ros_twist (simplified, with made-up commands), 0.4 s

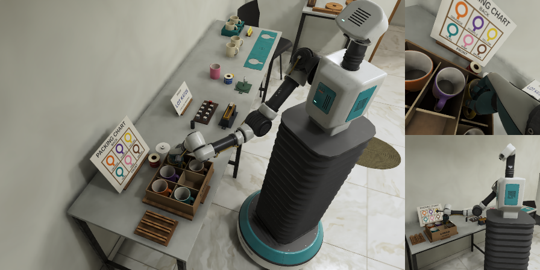R 596 -278 85, -1 8 -100, 47 -88 -8, 0, tips 17 38 125, 19 53 121, 4 49 118, -10 40 66, -21 39 60. Base. Camera 929 540 1227, -34 -59 -73, -87 49 1

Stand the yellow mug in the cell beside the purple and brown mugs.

twist: {linear: {x: -0.005, y: -0.001, z: 0.000}, angular: {x: 0.00, y: 0.00, z: 0.00}}
gripper: {position: 0.000}
thumb: {thumb_x: 0.000, thumb_y: 0.000, thumb_z: 0.000}
index: {index_x: 0.000, index_y: 0.000, index_z: 0.000}
middle: {middle_x: 0.000, middle_y: 0.000, middle_z: 0.000}
ring: {ring_x: 0.000, ring_y: 0.000, ring_z: 0.000}
little: {little_x: 0.000, little_y: 0.000, little_z: 0.000}
cmd_vel: {linear: {x: 0.000, y: 0.000}, angular: {z: 0.000}}
